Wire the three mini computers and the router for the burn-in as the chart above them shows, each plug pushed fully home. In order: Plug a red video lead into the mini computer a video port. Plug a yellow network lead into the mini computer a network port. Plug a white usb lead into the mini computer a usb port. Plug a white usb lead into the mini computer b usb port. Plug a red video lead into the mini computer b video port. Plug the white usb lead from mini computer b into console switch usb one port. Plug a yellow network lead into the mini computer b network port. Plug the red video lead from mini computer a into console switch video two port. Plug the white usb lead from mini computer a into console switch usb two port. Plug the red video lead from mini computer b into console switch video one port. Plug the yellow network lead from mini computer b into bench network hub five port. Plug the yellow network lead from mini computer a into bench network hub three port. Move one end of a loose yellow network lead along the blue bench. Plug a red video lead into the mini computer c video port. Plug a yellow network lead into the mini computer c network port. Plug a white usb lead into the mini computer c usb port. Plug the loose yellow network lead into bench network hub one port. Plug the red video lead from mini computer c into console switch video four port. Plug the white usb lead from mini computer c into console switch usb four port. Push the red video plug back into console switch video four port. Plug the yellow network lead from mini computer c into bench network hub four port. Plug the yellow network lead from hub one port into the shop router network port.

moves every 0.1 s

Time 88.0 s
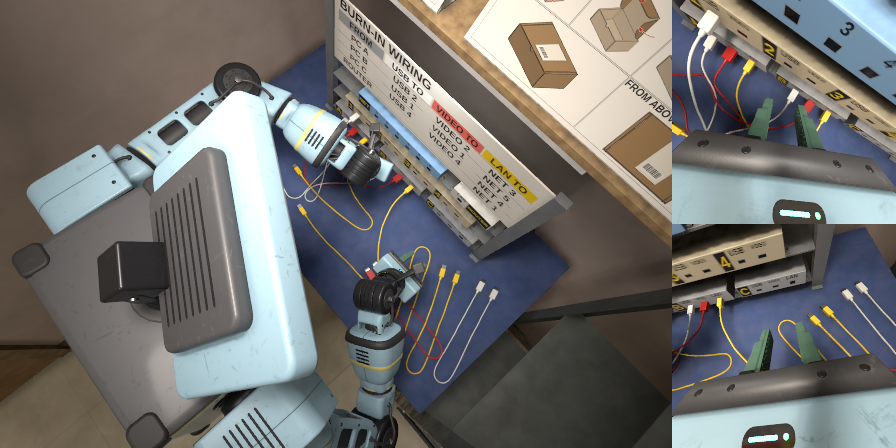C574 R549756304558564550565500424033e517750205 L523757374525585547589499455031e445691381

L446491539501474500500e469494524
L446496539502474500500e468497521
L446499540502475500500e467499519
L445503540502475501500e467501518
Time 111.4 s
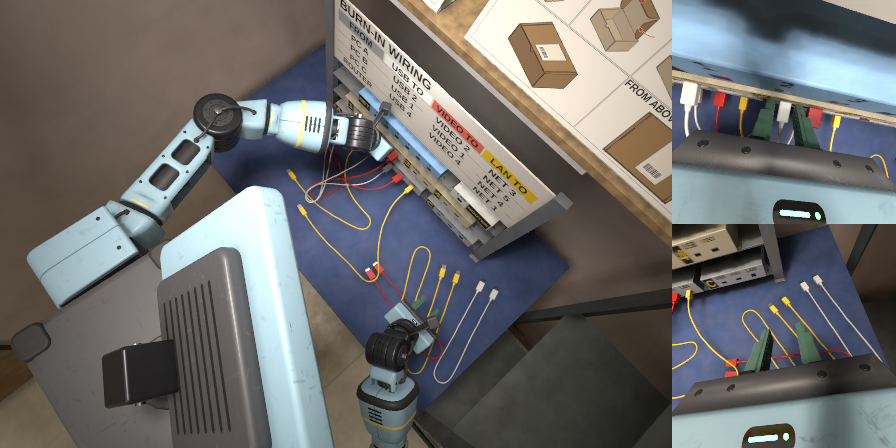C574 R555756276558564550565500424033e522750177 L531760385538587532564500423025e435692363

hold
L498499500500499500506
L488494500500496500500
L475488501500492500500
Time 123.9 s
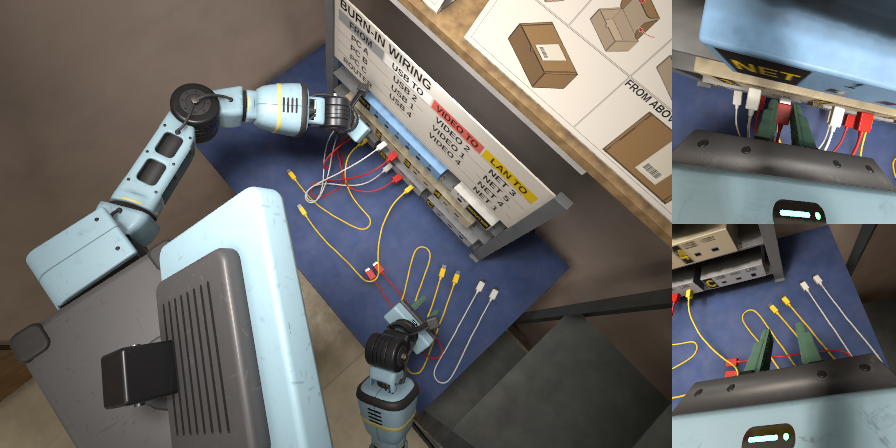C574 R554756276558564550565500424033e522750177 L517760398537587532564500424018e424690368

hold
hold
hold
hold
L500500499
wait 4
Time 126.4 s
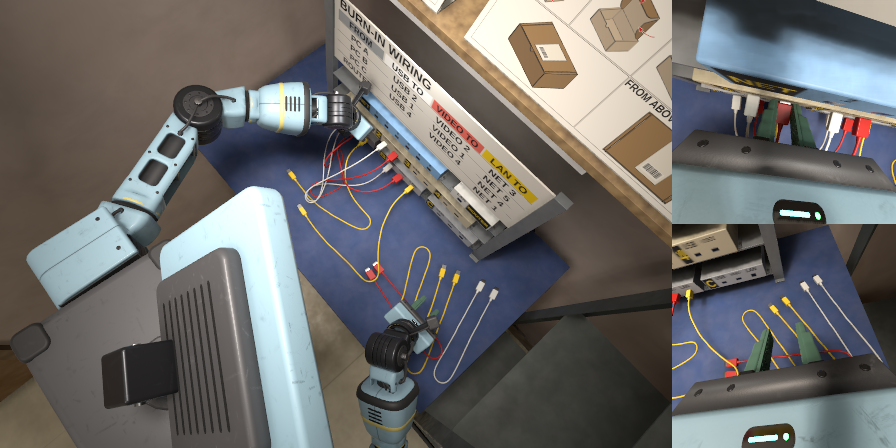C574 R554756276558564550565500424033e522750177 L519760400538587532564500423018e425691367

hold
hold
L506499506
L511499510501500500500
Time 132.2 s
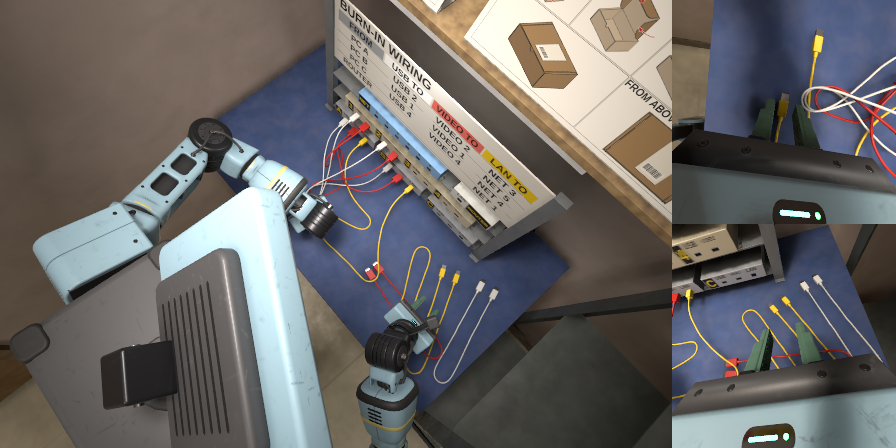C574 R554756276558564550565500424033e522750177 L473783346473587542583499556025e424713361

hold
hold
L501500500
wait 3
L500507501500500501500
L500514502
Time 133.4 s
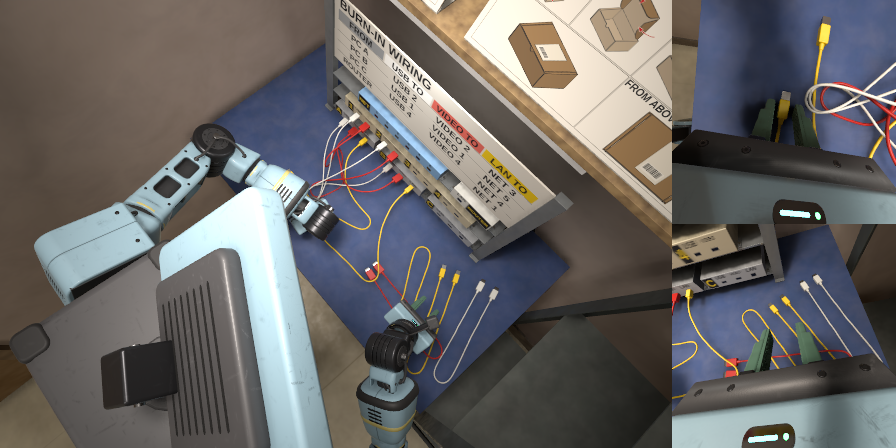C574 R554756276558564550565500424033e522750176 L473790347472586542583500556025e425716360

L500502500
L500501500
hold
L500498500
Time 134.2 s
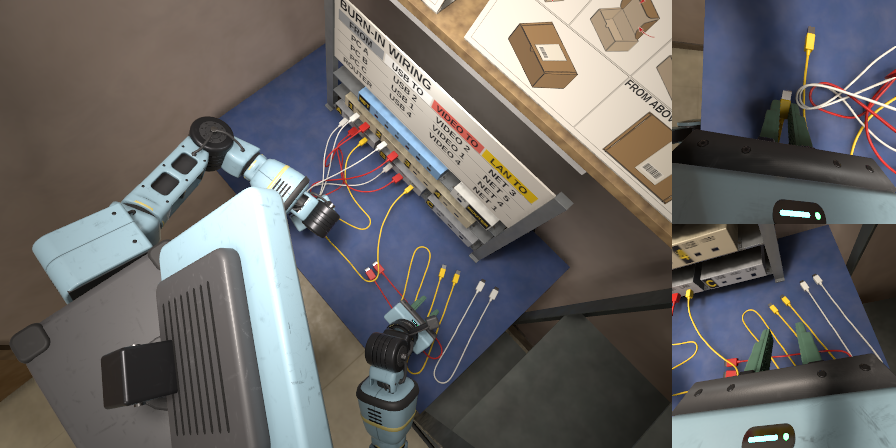C574 R554756276558564550565500424033e522750177 L476780347476587544587499550012e425711362

L535449504500526501500e514469505
L542454504500530501500e516469503
L547459505501532500500e515470501
L549464505501534500500e513472500
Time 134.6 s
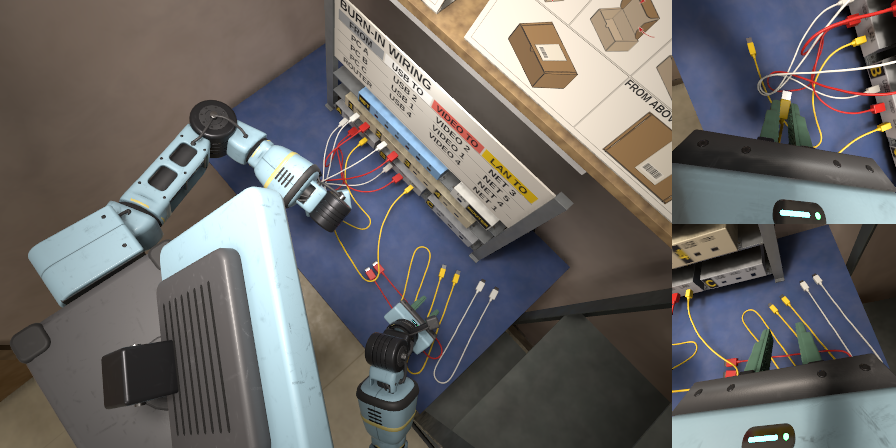C574 R554756276558564550565500424033e522750177 L493760349496586550600500510012e432697364

L551468506500534500500e512475499
L553472506500534500500e510479498
L554475506500534500500e510483497
L556477507501534500500e511485495
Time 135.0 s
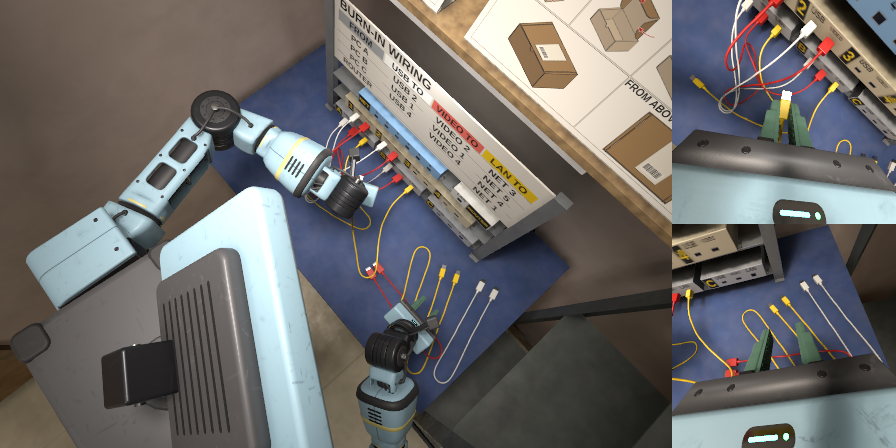C574 R554756276558564550565500424033e522750177 L512748351517586547594500466012e437688362

L557483509500534500500e513490493
L557486510500532499500e515493491
L546493512500522499500
L532499512500511499500
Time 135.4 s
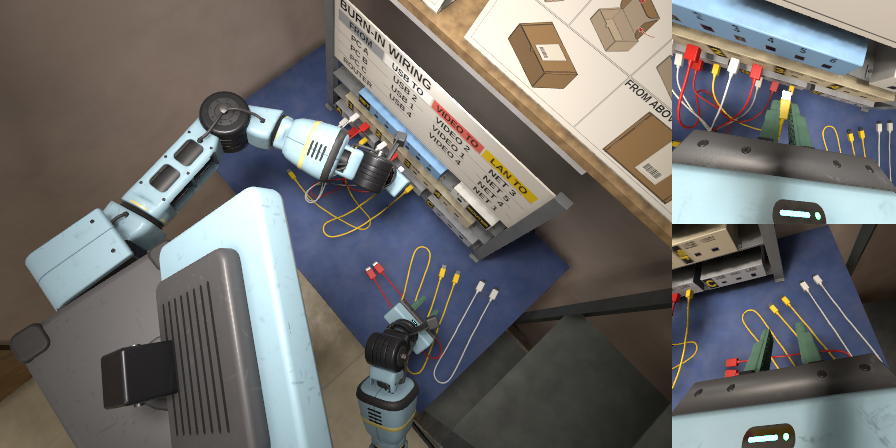C574 R554756276558564550565500424033e522750177 L538741356537586534567500425012e443685359

L516501508
L505501503
L500500500500500500500
hold
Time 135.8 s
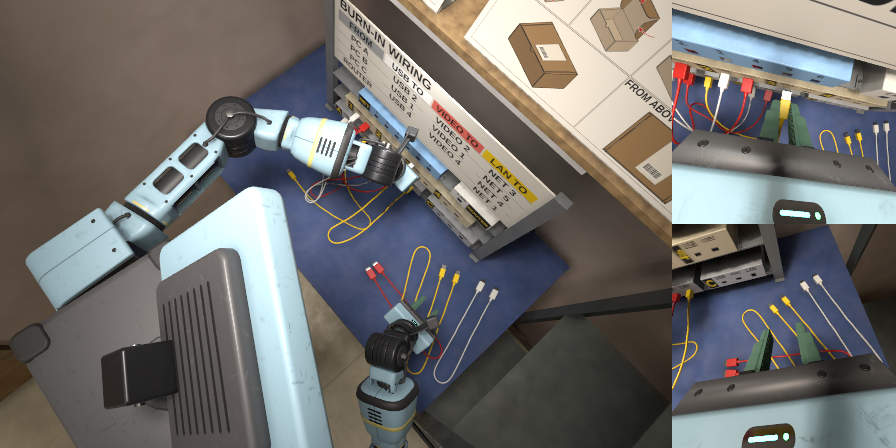C574 R554756276558564550565500424033e522750177 L542741358539586532564500423012e446685357

hold
hold
hold
hold
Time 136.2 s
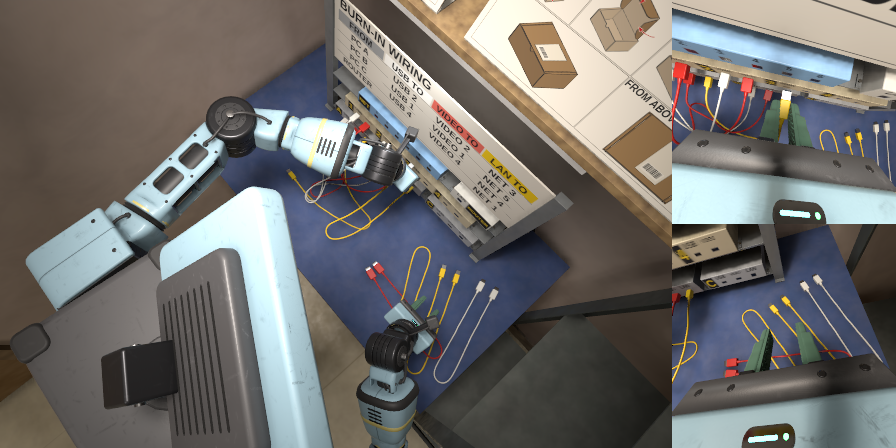C574 R554756276558564550565500424033e522750177 L542741358539586532564500423012e446685357

hold
hold
L502500505
L504499509499500500500
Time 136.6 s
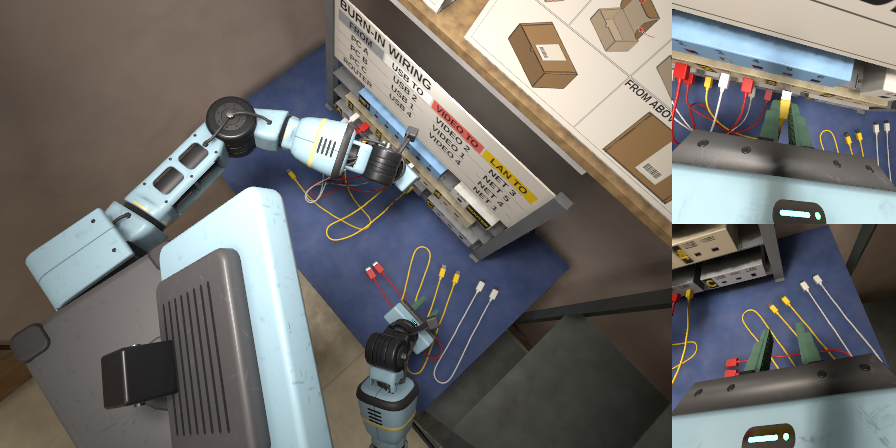C574 R554756276558564550565500424033e522750177 L542741358539586532564500423012e446685357

L505498508
L505499505
L504500504
L504500504
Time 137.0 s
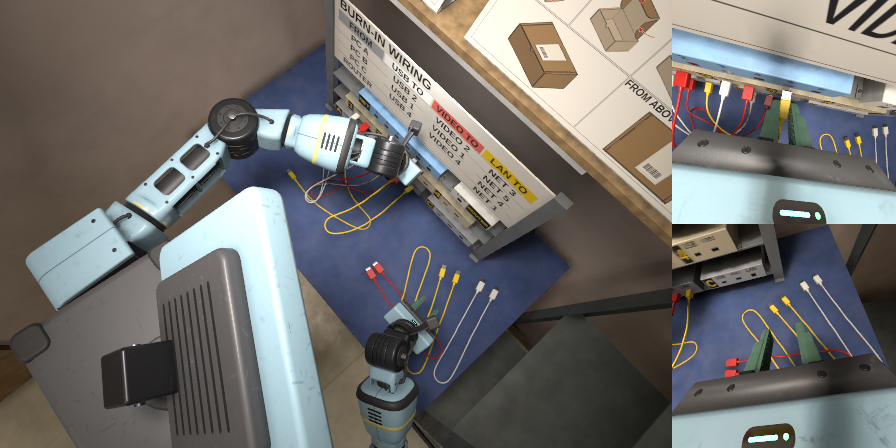C574 R554756276558564550565500424033e522750177 L544741361539587531564499423012e447686356

L504500503
L504500503
L504500504
L505500505
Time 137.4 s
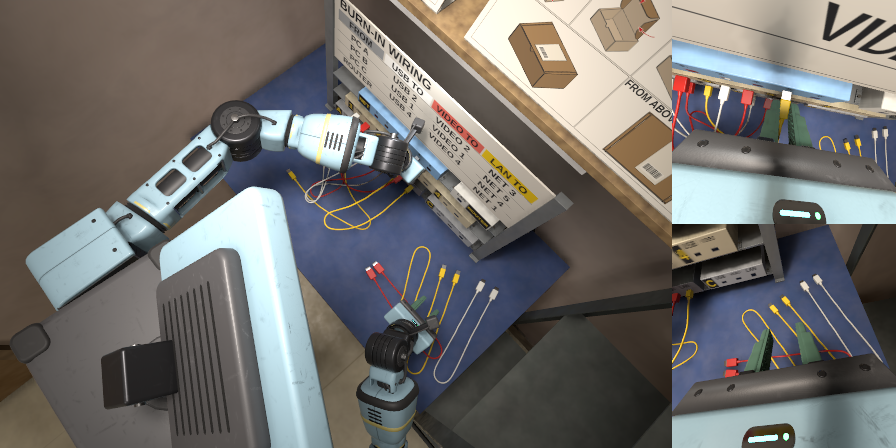C574 R554756276558564550565500424033e522750177 L546741362539587531564499423012e448686355

L506499506
L507499507
L508499508
L509499509
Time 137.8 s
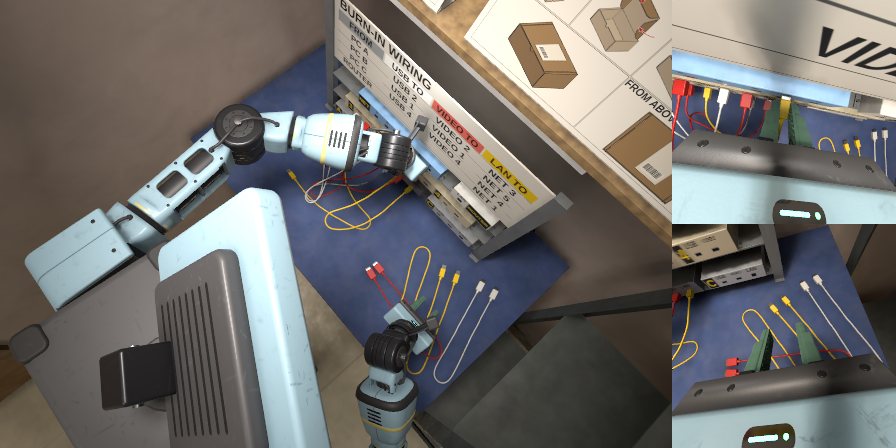C574 R554756276558564550565500424033e522750177 L548741364538587530564499423012e450686353

hold
hold
L506500506
hold
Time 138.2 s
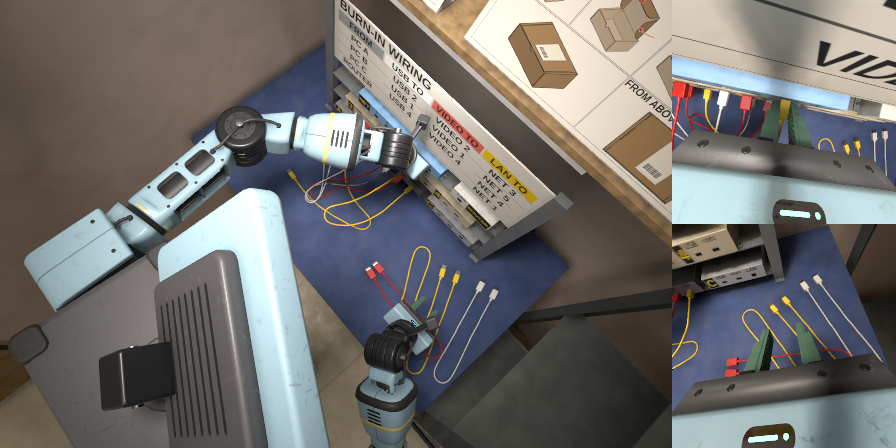C574 R554756276558564550565500424033e522750177 L548741364538588530564499423012e451686353

L505500505
L502500503
L499500501501500498511
L499499500
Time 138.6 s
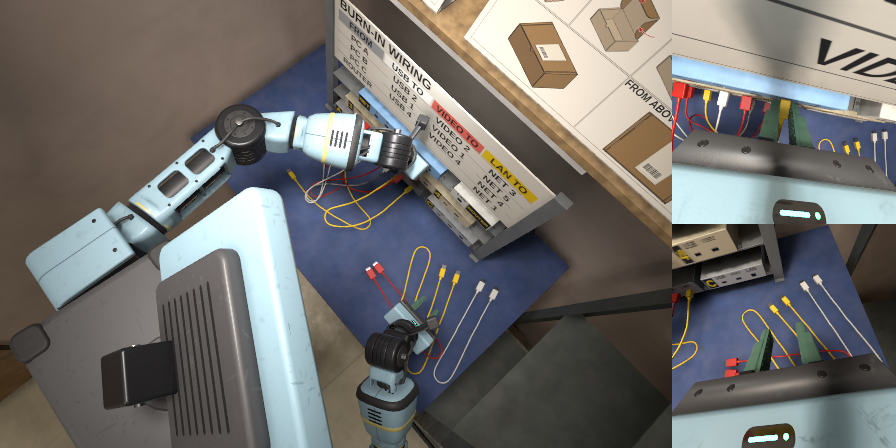C574 R554756276558564550565500424033e522750177 L548741364539587531564499423021e450686354

hold
hold
L497499499500499500500
L486496497500495500500e491493508
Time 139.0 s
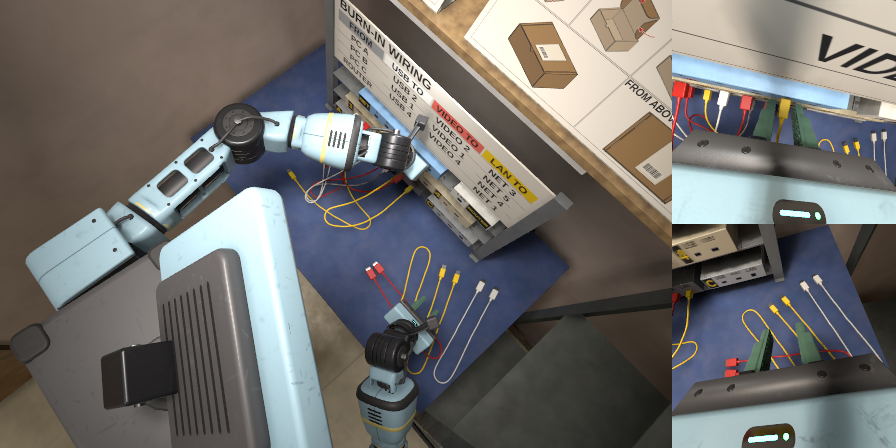C574 R554756276558564550565500424033e522750177 L548741364539587531564499423023e449686354

L472494495500489500500e482491514
L454500498500479500503e475495518
L441511504500470500500e472501518
L437519507500466500500e473507516
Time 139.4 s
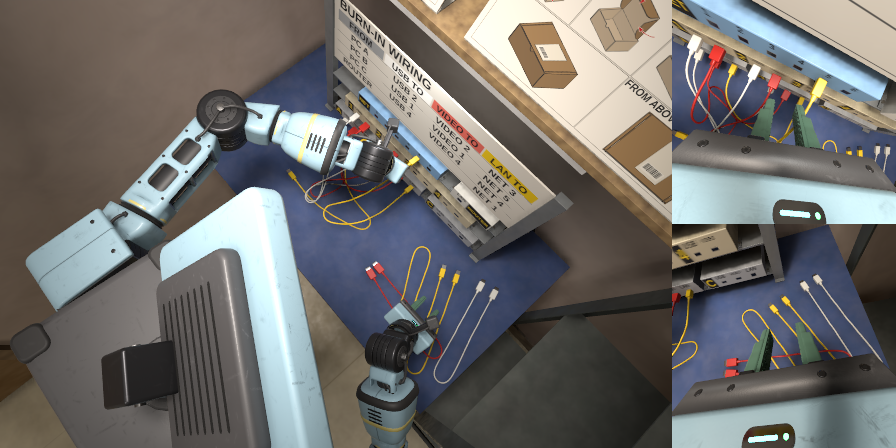C574 R554756276558564550565500424033e522750176 L533740363531586539580499440026e440684361

L438524509500466500500e474511513
L439528510500467500500e475514511
L440529511500467501500e475515509
L440532511499468501500e476518508
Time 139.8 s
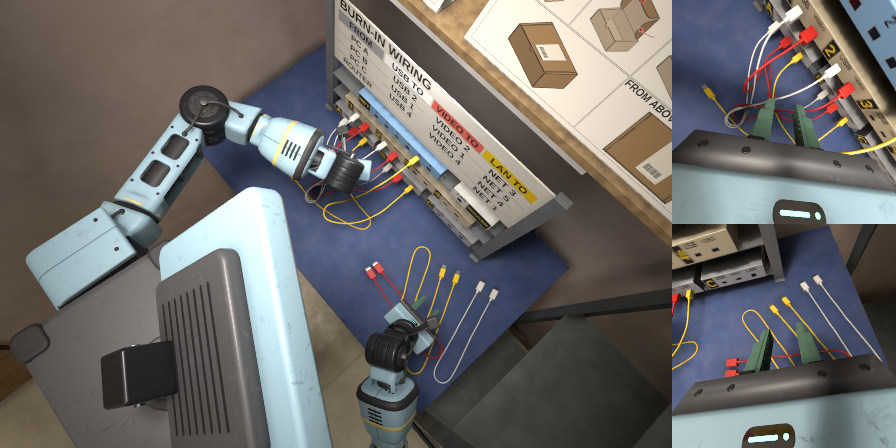C574 R554756276558564550565500424033e522750176 L504752367506586550599498490026e429690366

L442534511499468501500e475519507
L444536511500469501500e475520505
L446536511500470500500e475519504
L448539510500471500500e476520502
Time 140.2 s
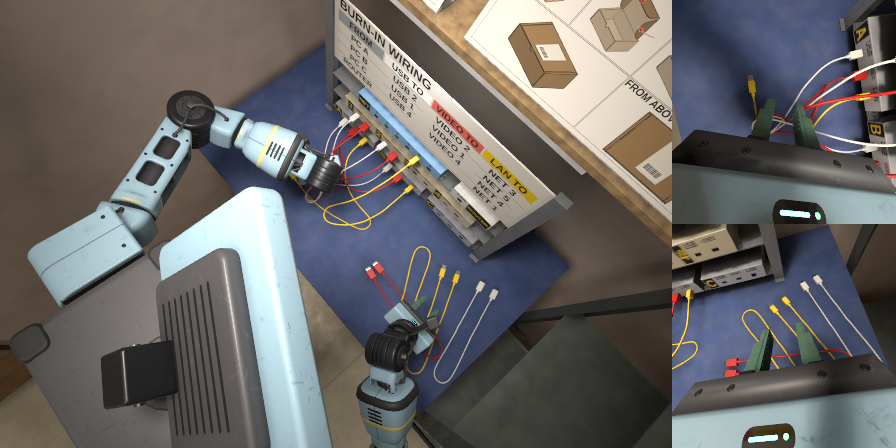C574 R554756276558564550565500424033e522750176 L480767372483587547594499535026e418698368

L453540509500474501500e479520500
L467535507500483501500e485516499
L481528504500492500500e491512498
L492515501
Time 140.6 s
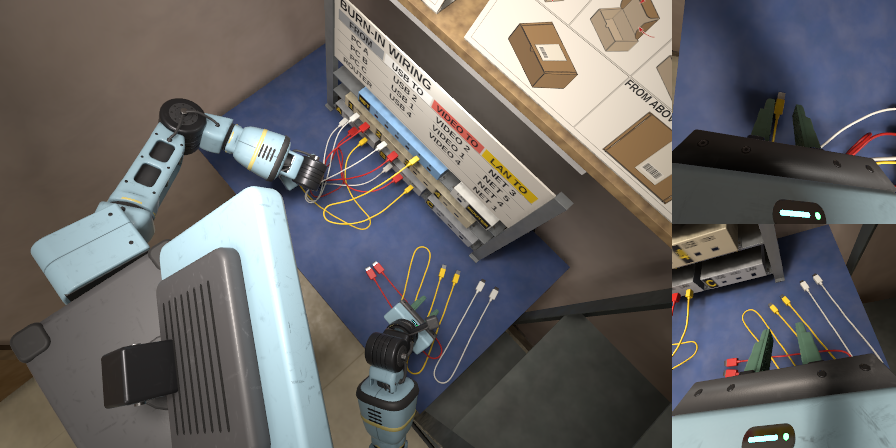C574 R554756276558564550565500424033e522750177 L465782375471586541581499559026e411705368

L498504500
hold
hold
L500509501499500500500
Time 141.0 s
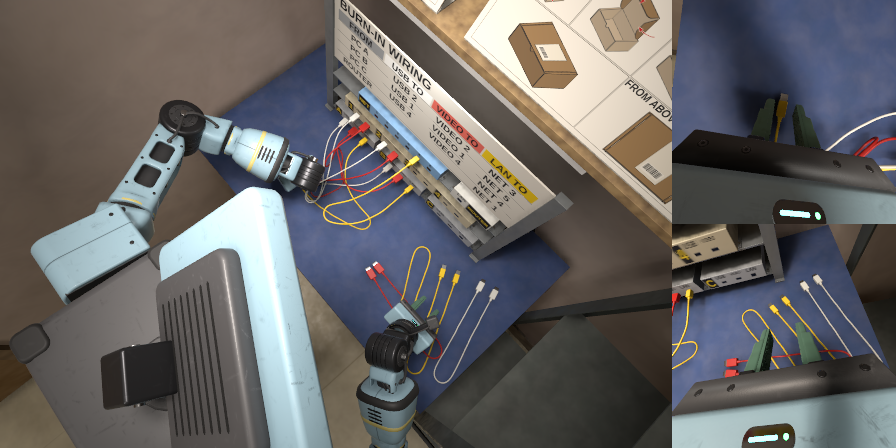C574 R554756276558564550565500424033e522750176 L464783375471586541581499559026e411706368

L499517501
L498519501
L499515500
L500510500
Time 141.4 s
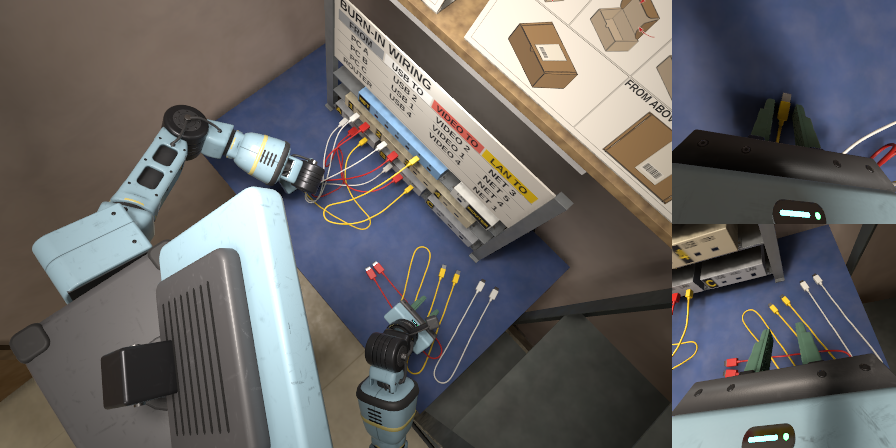C574 R554756276558564550565500424033e522750177 L464790375471587540580500559026e411709367

L500505500500500500473
hold
hold
L502503502
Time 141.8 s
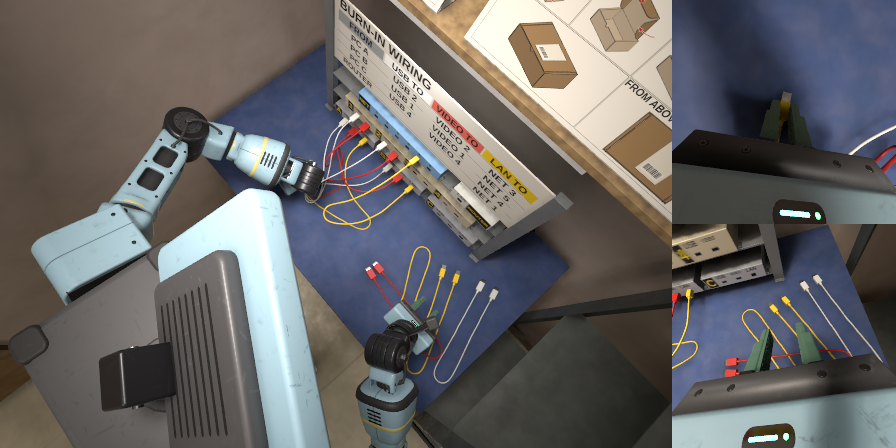C574 R554756276558564550565500424033e522750176 L464791375470587540580500559012e412710366

L502500501
L502489501500501499500
L505473500500503499500e497485506
L514457499501511500500e499476508
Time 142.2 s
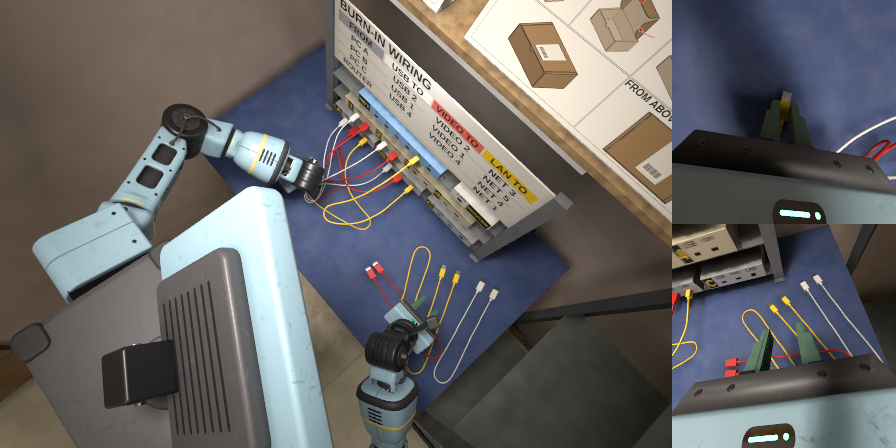C574 R554756276558564550565500424033e522750177 L464788375471587541581499559012e411707368

L523448497500520500500e502473507
L532448497500527501500e505473506
L539452496500531501500e509475503
L544460495500534501500e512478501
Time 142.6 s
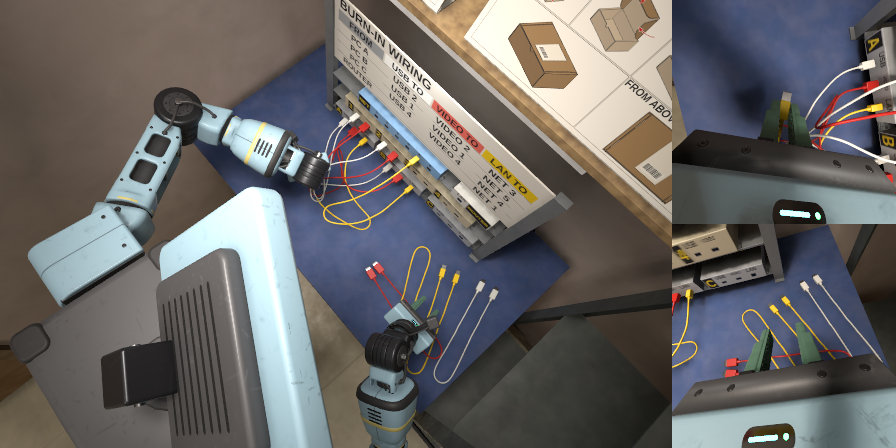C574 R554756276558564550565500424033e522750176 L477764374488587549597500524012e413696370

L547462496501534500500e512478500
L547469495500534500500e513482500
L549472495500534500500e513484499
L550475496500534500500e514487498
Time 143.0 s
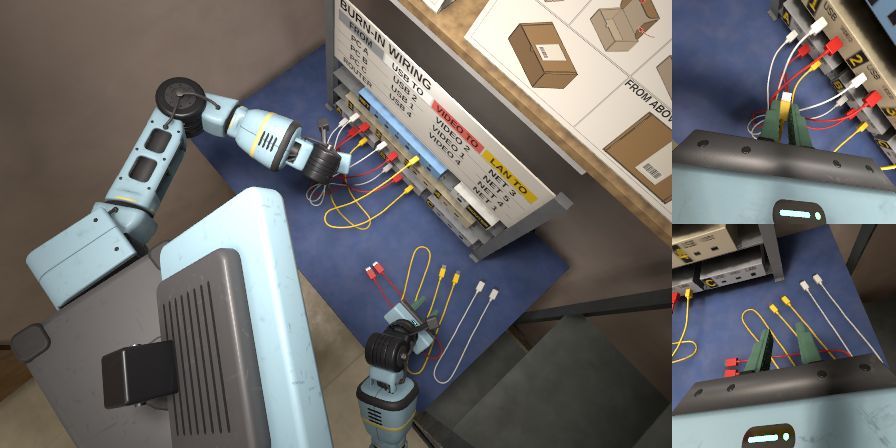C574 R554757276558565550565500424033e522750176 L498750372513587548596500474012e419688370

L552477496501534500500e515488496
L553482497500534500500e517491495
L553484500500533499500e519494493
L544492504500523500500e520499492
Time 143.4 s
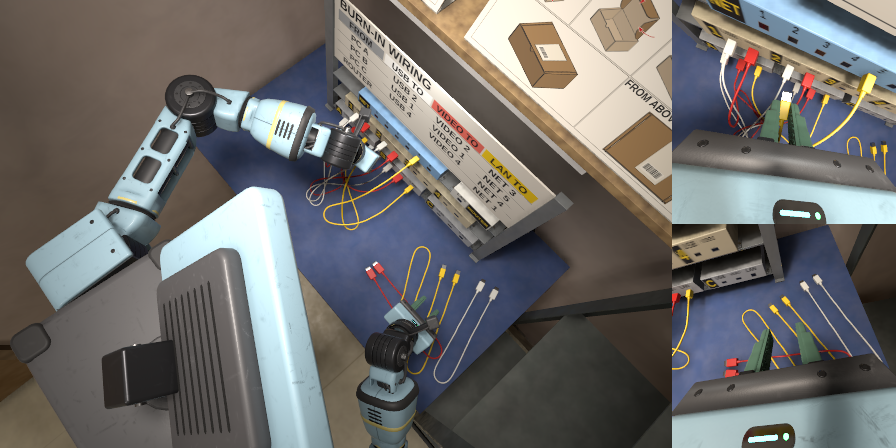C574 R554756276558564550565500424033e522750177 L520742371535586536572500431012e426683368

L532498507500512500500e519501492
L517502505
L506500502500501499500
hold
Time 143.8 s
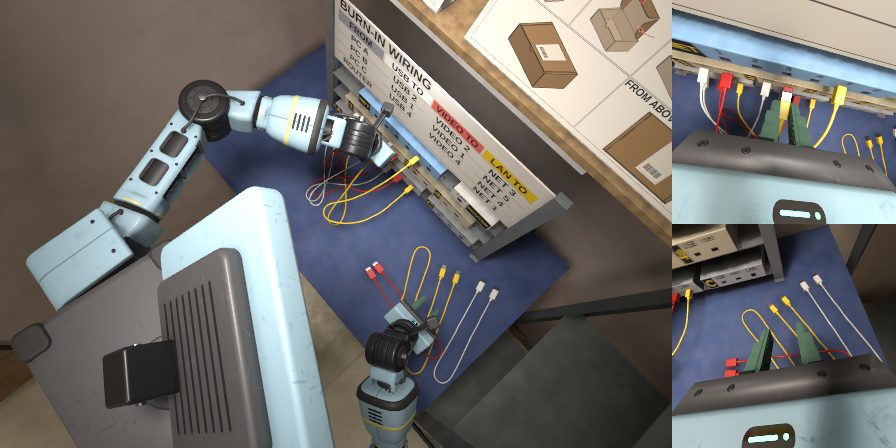C574 R554756276558564550565500424033e522750177 L530741373539586532564500423012e432684365

hold
hold
hold
hold
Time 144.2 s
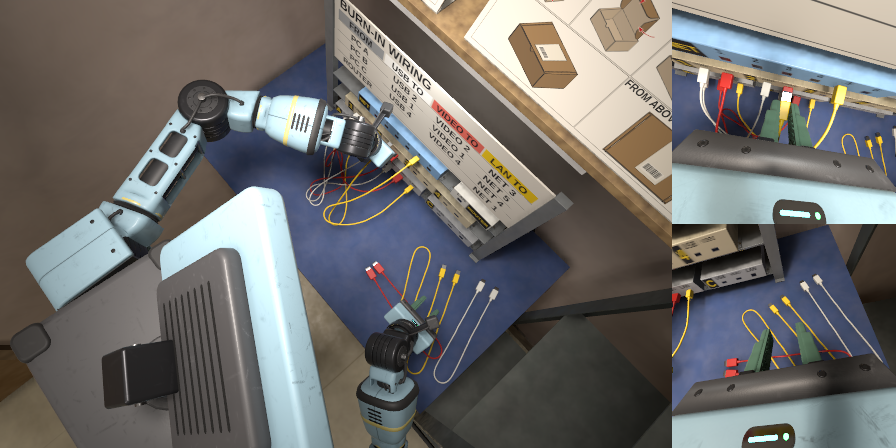C574 R554756276558564550565500424033e522750177 L529741373539586532564500423012e432684365

hold
hold
hold
hold
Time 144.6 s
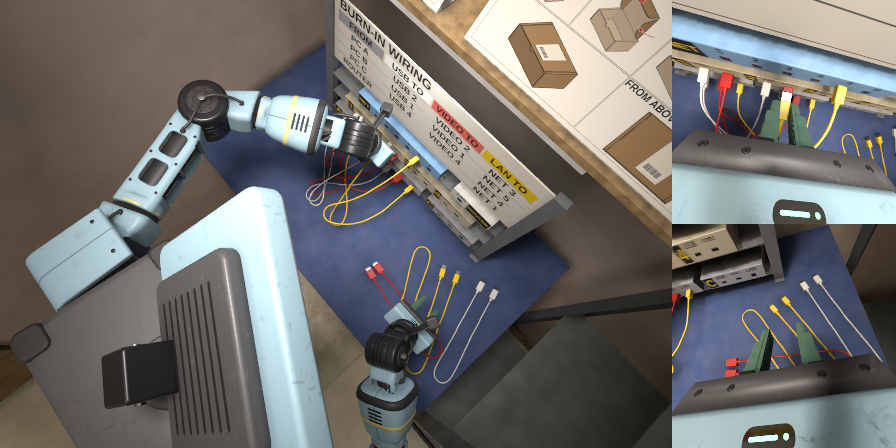C574 R554756276558564550565500424033e522750177 L529741373539586532564500423012e432684365

L500500501
L502499505
L504499509
L506499509
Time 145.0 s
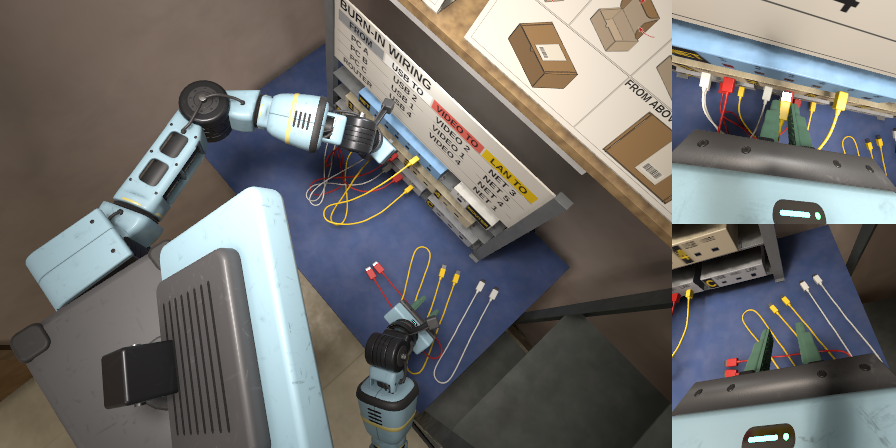C574 R554756276558564550565500424033e522750177 L530741375539586532564500423012e432684365

L506500507
L505500505
L504500503
L504500503
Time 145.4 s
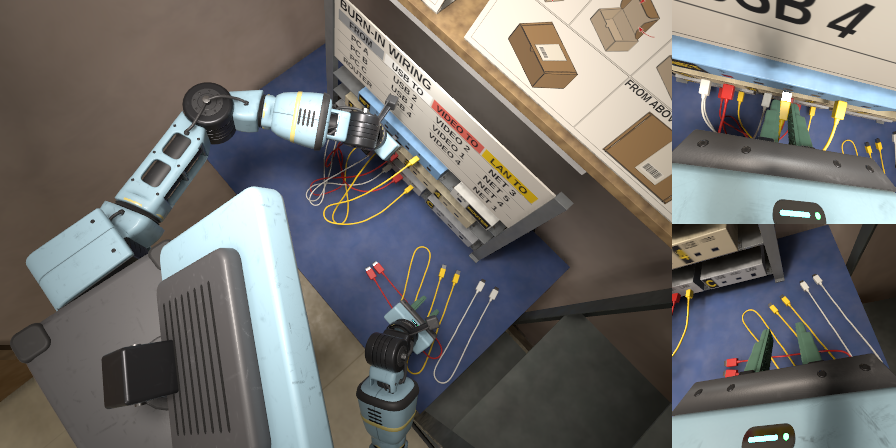C574 R554756276558564550565500424033e522750177 L533741377539586532564500423012e434684364

L504500503
L504500504
L505500504
L506499506
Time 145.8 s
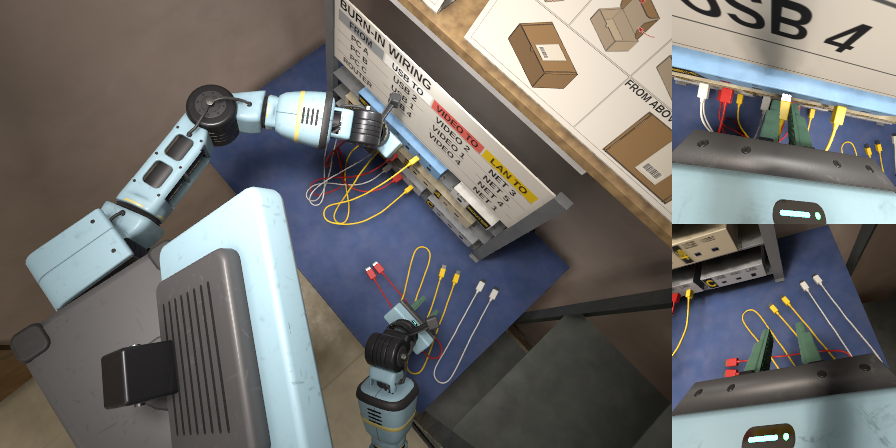C574 R554756276558564550565500424033e522750177 L534741378539587532564500423012e436685363

L508499507
L508499508
L509499509
hold
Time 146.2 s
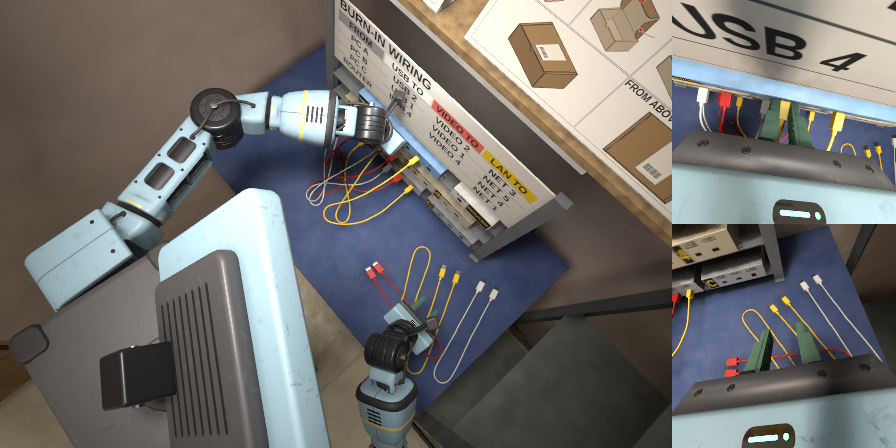C574 R554756276558564550565500424033e522750177 L536741380538587531564500423012e438685362

L506499506
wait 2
L503499503
L500499501502500498511
L499499500
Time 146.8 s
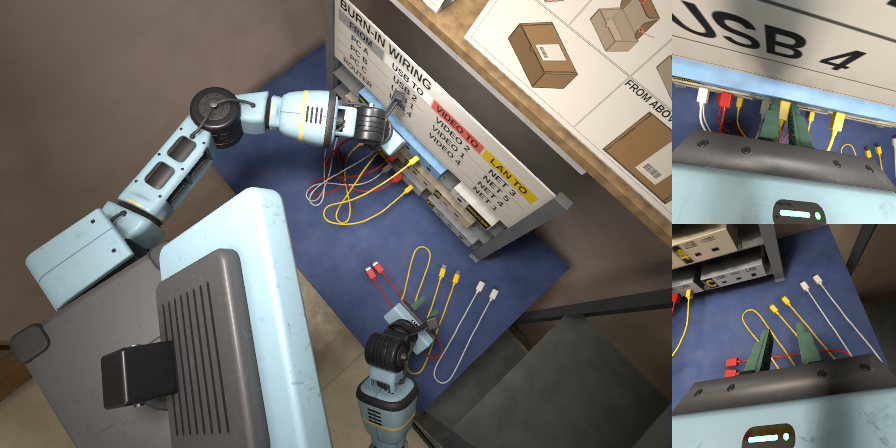C574 R554756276558564550565500424033e522750177 L536741380539586532564500423019e437685362

hold
L499501499500500500500
L498499499
L491492494
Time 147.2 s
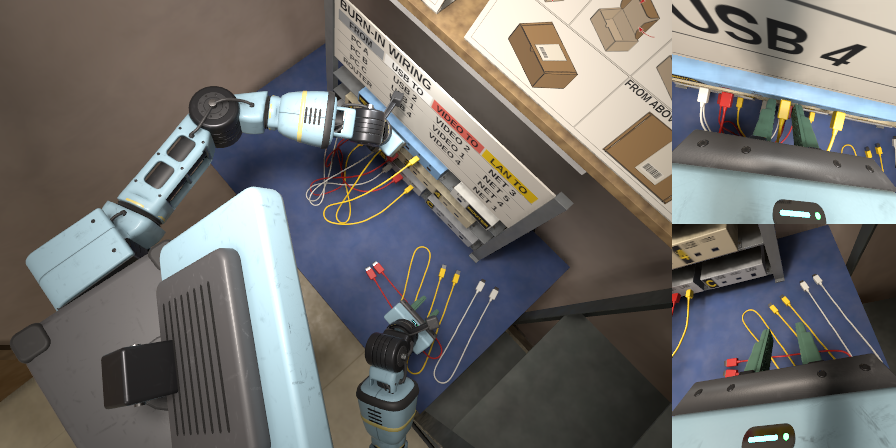C574 R554756276558564550565500424033e522750177 L535741379539586532564500423023e437685363

L481485489501500498500e479488511
L467484486503500496500
L456488485505500494500
L449496485506500493500
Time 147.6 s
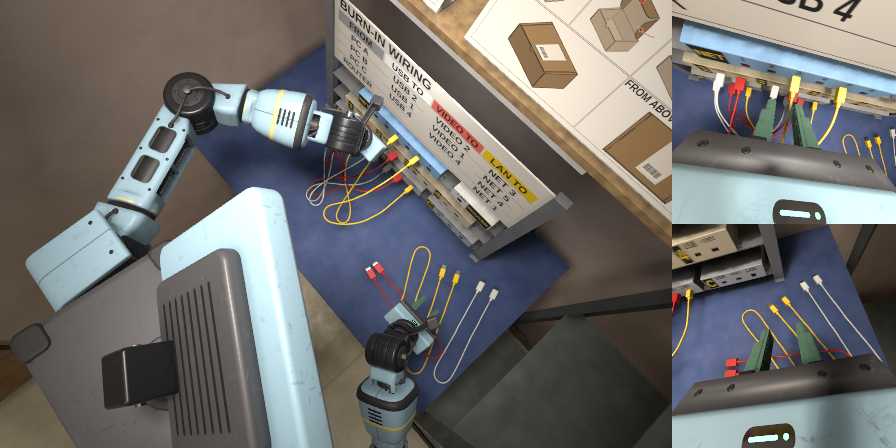C574 R554756276558564550565500424033e522750176 L522735374543582536564500423023e423681369

L446504487506500492500
L447515490507500492500e447510509
L451524492507500492500e451514504
L464528494505500495500
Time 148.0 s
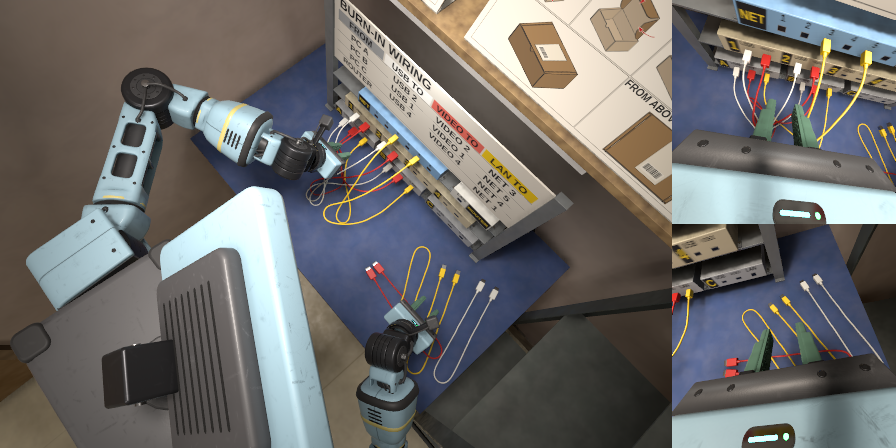C574 R554756276558564550565500424033e522750176 L500740369553573544564500423023e400686373

L479527497502500497500
L492519499
L498507500
L500500500
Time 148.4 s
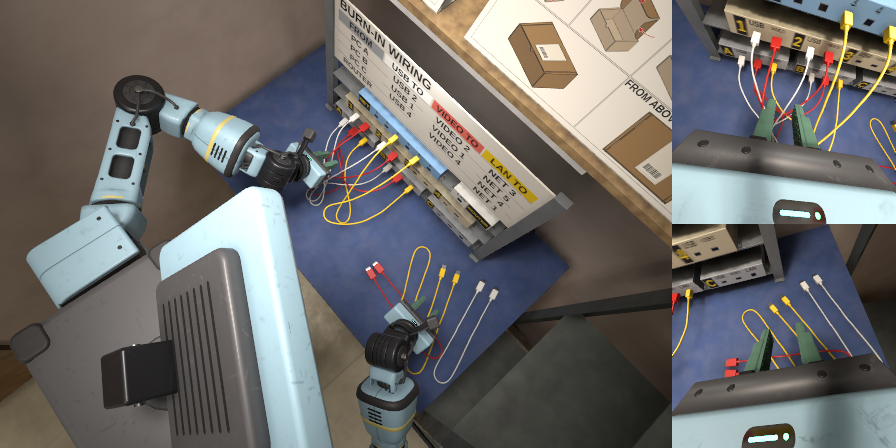C574 R554756276558564550565500424033e522750176 L495748369555570546564500423023e395690372

hold
hold
Le498507499
Le495517498
Le494523497
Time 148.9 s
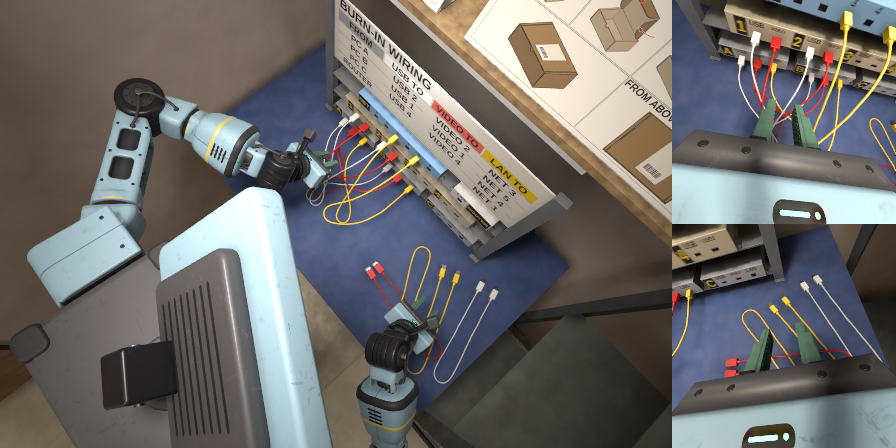C574 R554756276558564550565500424033e522750176 L495748369555570545564500423023e394693372

Le494524495
L500499500501500500500e494524494
Le495524493
L500502500e496525493
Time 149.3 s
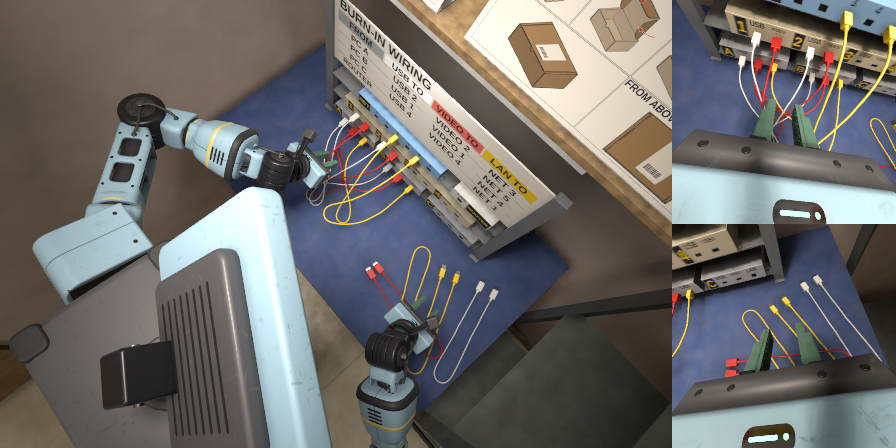C574 R554756276558564550565500424033e522750176 L494748368554570546564500423023e392704370

Le496524492
Le497525491
Le498526490
Le498527488
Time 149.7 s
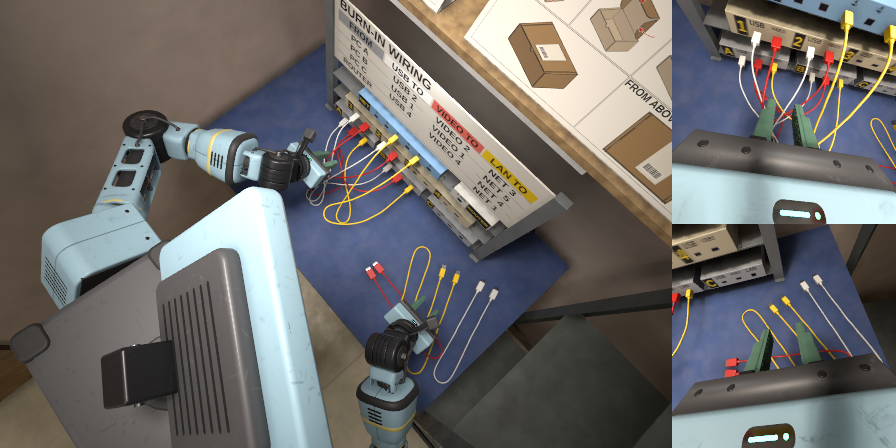C574 R554756276558564550565500424033e522750177 L495748368555570545564500423023e390714366

Le499527487
Le500527485
Le502528483
L500499501e503528482
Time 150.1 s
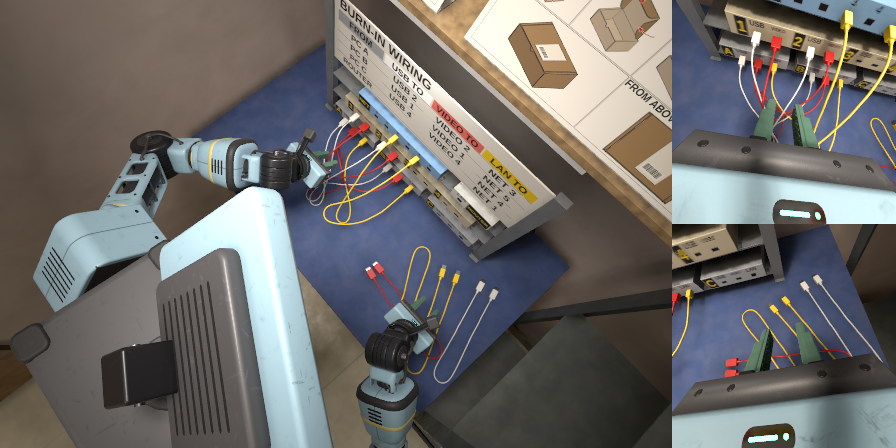C574 R554756276558564550565500424033e522750177 L495748368555570545564500423023e391726359

Le504529480
Le506529478
Le508528476
Le510528473
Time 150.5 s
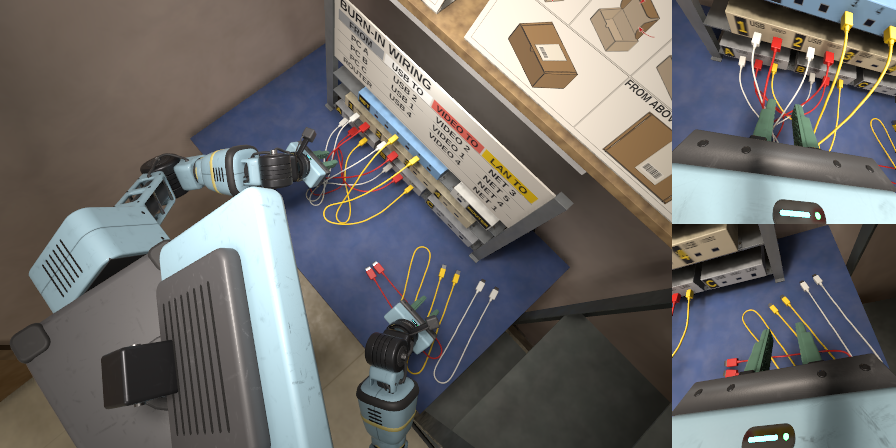C574 R554756276558564550565500424033e522750177 L495748369555570545564500423023e393738350

Le512527472
L500500500e513525471
L499501500e510517479
Le505507491
